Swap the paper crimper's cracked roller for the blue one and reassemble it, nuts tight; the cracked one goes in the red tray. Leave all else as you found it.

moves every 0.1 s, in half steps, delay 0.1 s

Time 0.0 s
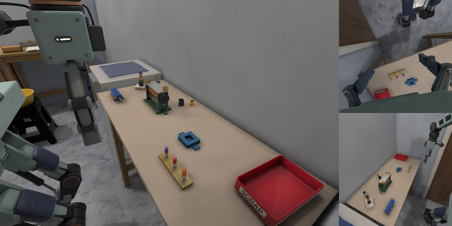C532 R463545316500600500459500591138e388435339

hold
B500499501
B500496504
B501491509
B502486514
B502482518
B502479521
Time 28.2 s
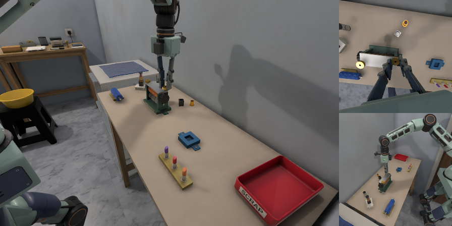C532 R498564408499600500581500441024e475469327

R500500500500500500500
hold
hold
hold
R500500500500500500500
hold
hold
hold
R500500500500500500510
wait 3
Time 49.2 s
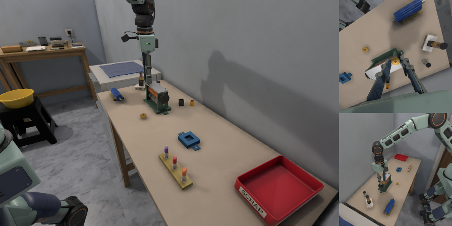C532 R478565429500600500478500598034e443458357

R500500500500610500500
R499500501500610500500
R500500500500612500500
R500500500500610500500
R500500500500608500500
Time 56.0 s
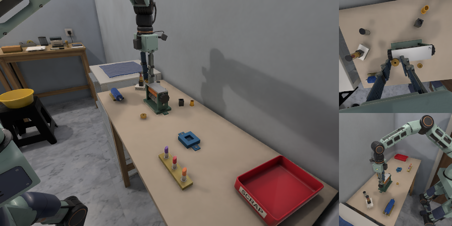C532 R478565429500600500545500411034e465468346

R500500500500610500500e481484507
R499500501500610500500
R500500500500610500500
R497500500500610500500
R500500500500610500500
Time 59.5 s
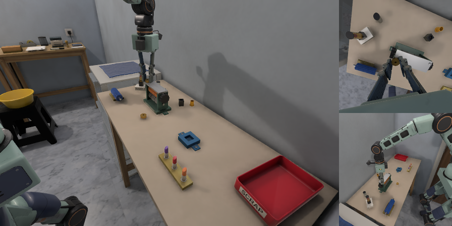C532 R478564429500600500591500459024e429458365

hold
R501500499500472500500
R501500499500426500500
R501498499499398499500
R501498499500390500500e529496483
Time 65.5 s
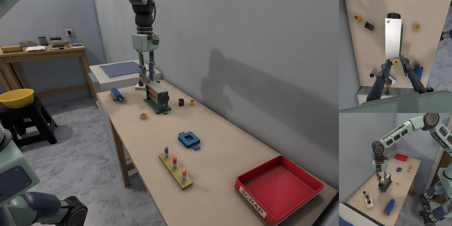C532 R478564429500600500427500432034e457462350

R500500500500610500500
R500500500500610500500e479492511
R499500499499610501500
R500500500500610500500
R499498501500608500500
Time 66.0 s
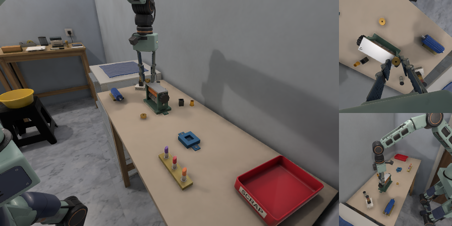C532 R478564429500600500408500539034e448459354

R499500499500610500500
R500500500500610500500
R500500500500610500500
R500500500500610500500
R500500500500610500500
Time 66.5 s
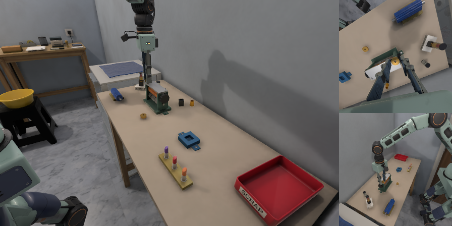C532 R478564429500600500477500597034e442457357

R500500500500610500500
R500500500500610500500e482498511
R500500500500612500500
R500502500500610500500
R497502500500608500500
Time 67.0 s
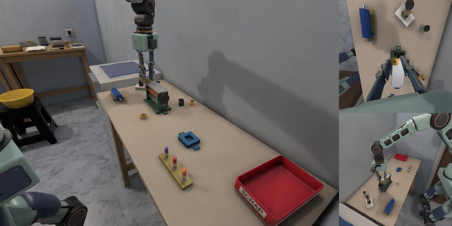C532 R478564429500600500579500561034e435457362

R499500499500610500500
R501500499500610500500
R500500500500610500500
R499500501500578500500
R500500500500534500500
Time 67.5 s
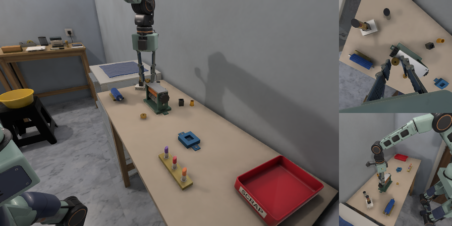C532 R478564429500600500594500465034e428457365

hold
hold
R500500500500498500475
hold
hold
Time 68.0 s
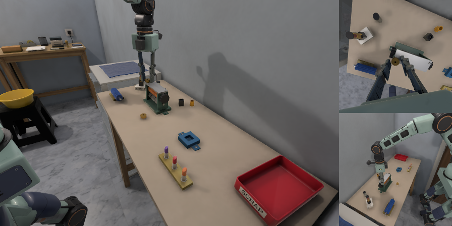C532 R478564429500600500591500459032e428457365

hold
hold
hold
R500500500500498500500
R500500500500466500500
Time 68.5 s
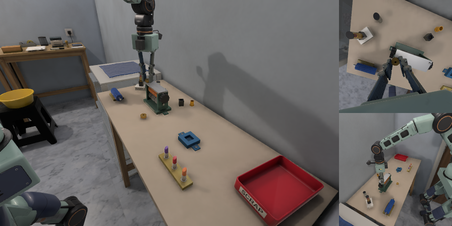C532 R478564429500600500591500459024e428457365

R500500500500422500500
R500498500500396500500
R500498500500390500500
R500498500500390500500e530498481
R500498500501390499500
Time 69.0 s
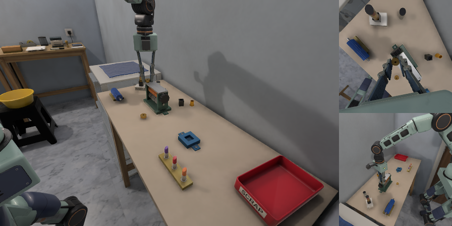C532 R478564429500600500596500527024e432457363

R501498501501390499500
R501498501501390499500
R503498500501390499500
R503498500501388499500
R503498500501390499500
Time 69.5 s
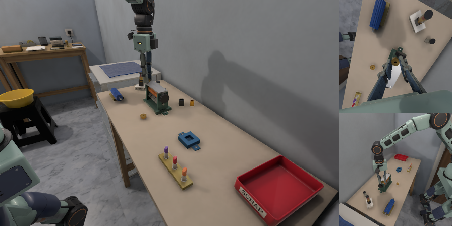C532 R477564429500600499515501599024e441457358

R501498501501390499500
R501498501501390499500
R503498500501390501500e532506483
R503498500501390501500
R504498501501390499500
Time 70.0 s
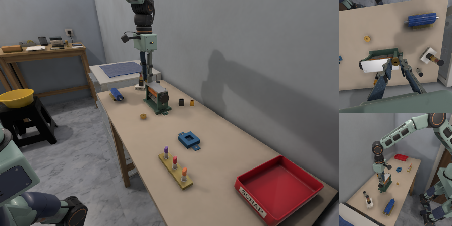C532 R477564429500600499429501570024e446458355

R503498503501392499500
R503498503501390501500
R503498503500390500500
R503500500501388499500e530512484
R503500500501390499500
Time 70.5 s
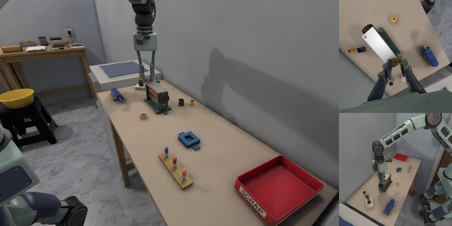C532 R477564429500600499407500464024e455461351

R503500500500390500500
R501502501500390500500
R503502500500388500500
R503500500500390500500
R503500500500392500500e528520487
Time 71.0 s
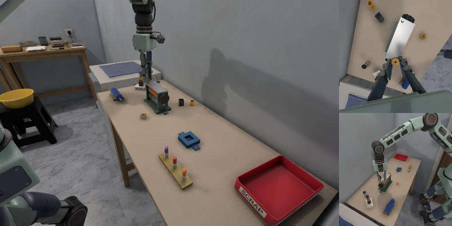C532 R477564429500600500476500403024e460464348

R503500500501390499500
R503500500501388499500
R503500500499388499500
R504500501499392499500e526526491
R503500500500424500500
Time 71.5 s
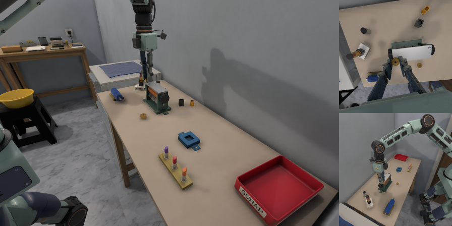C532 R477564429500600500578500438024e468471345

R504500498500466500500
hold
hold
R503482497501526499500
R499466489501552499500
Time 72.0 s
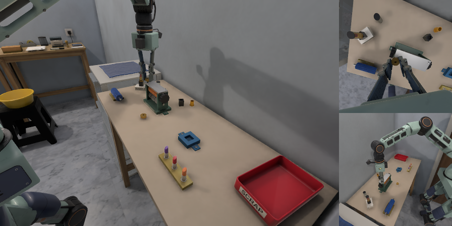C532 R477563429500600500590500457024e469471344

R481470459500572500500
R463486430499586501500
R460508416499592501500
R461528417499594501500
R471556439499594501500
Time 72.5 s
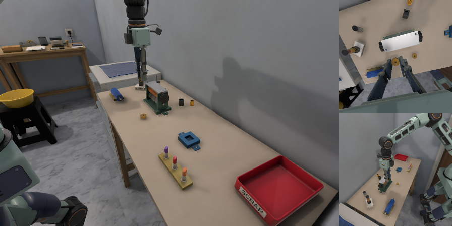C532 R472559416501600501545500411024e462457334

R479578460499594501500
R489592482500594503500
R497592495501594501500
R500580500500594500500
R500562500500590500500e492518539
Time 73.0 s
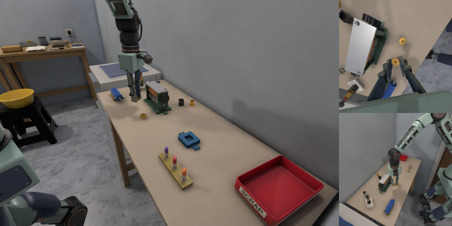C532 R467582406500600500451500413024e456456341

R500542500500574500500e493512526
R500526500501552499500e493506517
R499510501500526500500e495500509
R499502499500508500500
hold
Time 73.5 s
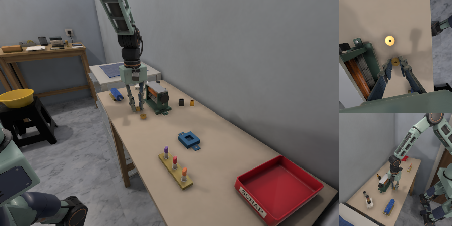C532 R467590406500600500415500447024e455457345

hold
R500502500500500500521
hold
hold
hold
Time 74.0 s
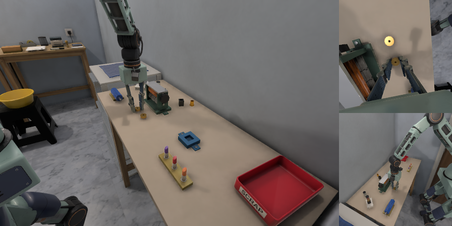C532 R467590406500600500415500448033e455457345

hold
hold
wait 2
R500478500500500500521
R500452500
R500426500
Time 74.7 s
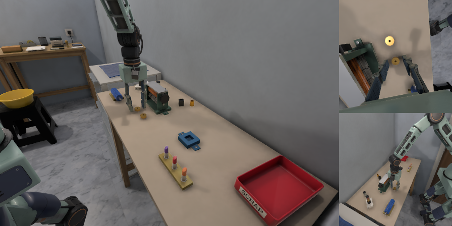C532 R467587406500600500415500448053e454456345

R500412500
R506406502
R515408508
R537424522
R562444536
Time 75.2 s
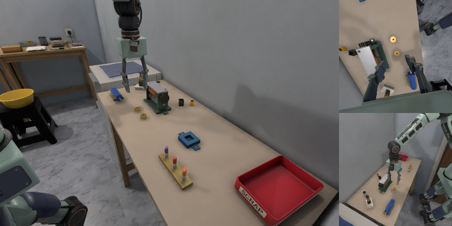C532 R469563408501600501415501448066e448447336

R576474544499502501500
R579500546
R560530538
R537550522
R516548509
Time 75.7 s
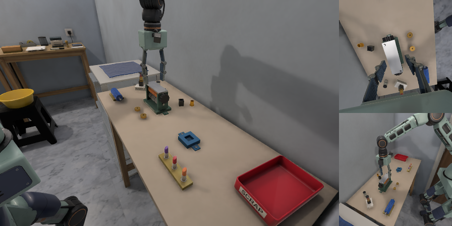C532 R487562418499600500414499448066e456456342

R506536502
R500520500
hold
hold
hold
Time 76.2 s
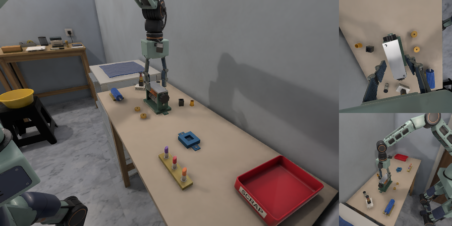C532 R488568418500600500414500448066e458460345

R500500500500500500469
hold
hold
hold
hold
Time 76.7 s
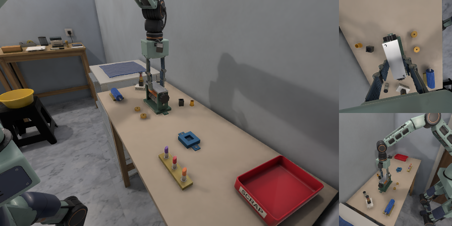C532 R488568418500600500414500448045e458460345

hold
R500496500
R500480500
R499460499e496488486
R492444485
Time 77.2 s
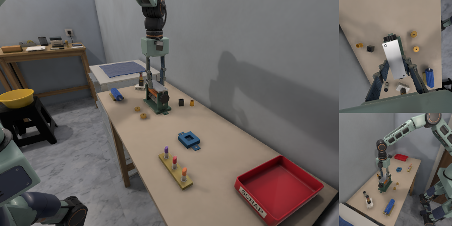C532 R488565418500600500414500448045e458459344

R487440464
R472460435
R462486410
R457498400
R457502398
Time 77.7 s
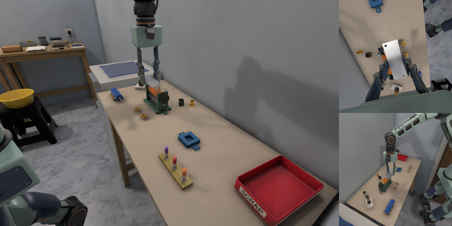C532 R481556403501600501414501449045e451447332

R457508400
R459520405
R467548425
R479578449
R490596475
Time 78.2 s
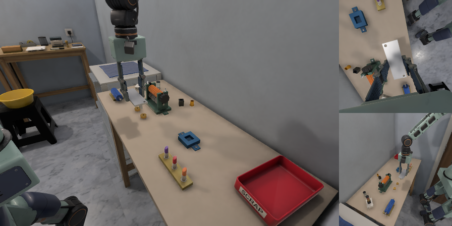C532 R470563379500600501414501449045e437437318

R497600492
R500584500
R500562503
R500542500
R500526500
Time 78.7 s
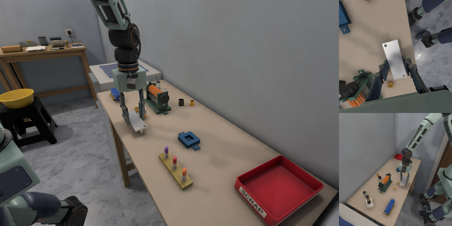C532 R470586377500600500414500449045e449445327

R500510500
hold
hold
R500500500
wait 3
R500500500500500500520
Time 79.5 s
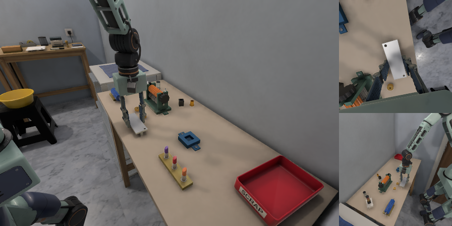C532 R470587377500600500414500449045e451446328

hold
hold
hold
hold
hold
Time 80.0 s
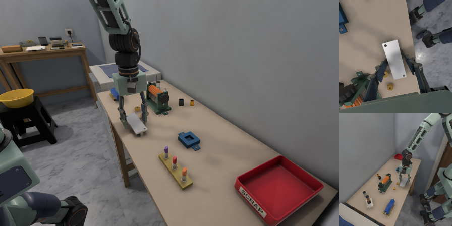C532 R470588377500600500414500449065e451446328

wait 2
R500480500500500500489
R500454500
R499426499
R501408501
R506404514
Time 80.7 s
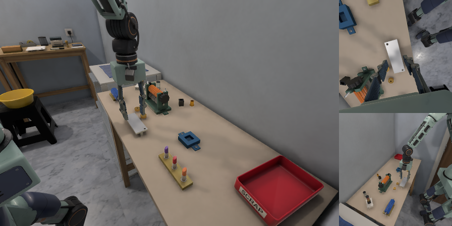C532 R470576377500600500414500449054e445442324

R513410530
R522436557
R533462580
R539484594
R541496595
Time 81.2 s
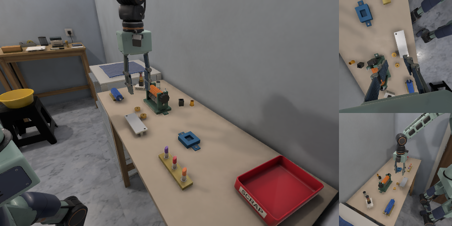C532 R476558391500600500414500449054e441439322

R541500595
R539504594
R536520586
R530538572
R517558542
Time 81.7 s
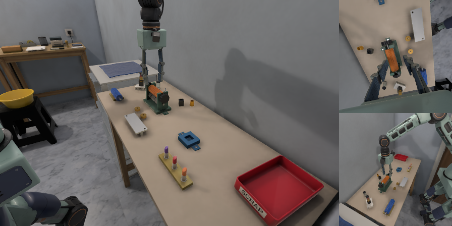C532 R487562417499600499414499448054e456457343

R506570514
R501560501
R499542499e514514502
R500520500
hold
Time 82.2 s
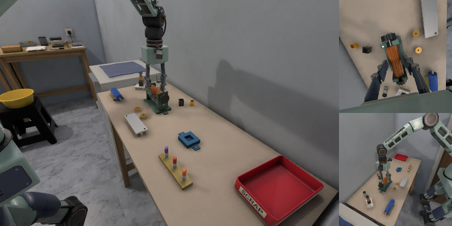C532 R488575419500600500414500448054e460463346

hold
hold
R500500500500500500469
hold
hold
hold
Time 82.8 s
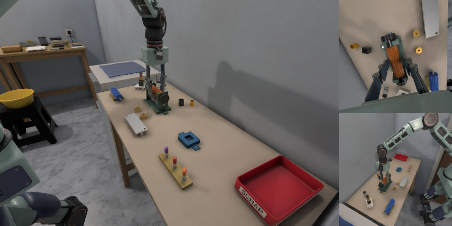C532 R488575419500600500414500448043e460463346

hold
hold
hold
hold
R500490500
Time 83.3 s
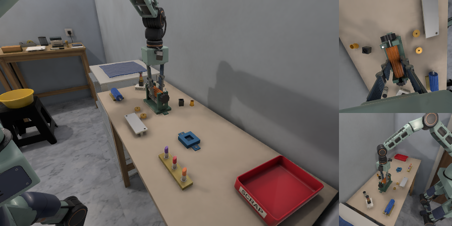C532 R488575419500600500414500448032e460463346

R499470499
R500446500
R500424500
R515420489
R541436466
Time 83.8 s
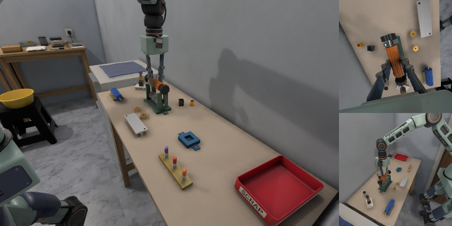C532 R489560418500600500414500448032e457457343

R565460448
R580482437
R583496434
R583500434
R585504434
